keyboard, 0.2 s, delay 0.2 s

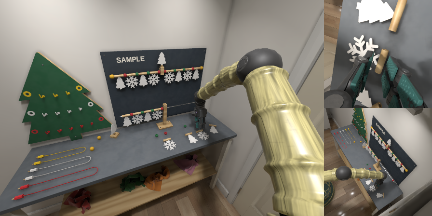R 288 597 752, 9 98 -20, -35 22 91, 27. Base. Head -6 30. Camera 653, 0 50 86, 100 0 0

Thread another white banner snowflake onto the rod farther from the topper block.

> f2
